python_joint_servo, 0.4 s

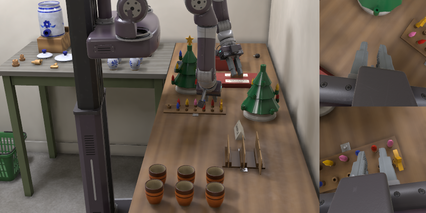R joints -1 40 80 60 -73 -43 -1, 359 -38 62, 18 65 -74, 96 -26 0, 24. L joints 7 58 26 86 -89 -38 16, 486 103 117, 22 -60 -77, -94 -35 0, 20. Torso joints 913. Base. Camera 152 -1692 805, 0 91 -42, 100 -1 -3
right.servo_j([-0.022, 0.700, 1.396, 1.048, -1.274, -0.744, -0.010])
right.gripper.move(0.024)
left.servo_j([0.128, 1.021, 0.451, 1.498, -1.550, -0.671, 0.273])
left.gripper.move(0.020)
torso.move(0.913)
base.move(0.000, 0.000, 0.000)

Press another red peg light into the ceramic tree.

right.servo_j([-0.067, 0.793, 1.370, 0.973, -1.236, -0.742, 0.001])
left.servo_j([0.128, 1.022, 0.450, 1.497, -1.552, -0.672, 0.274])
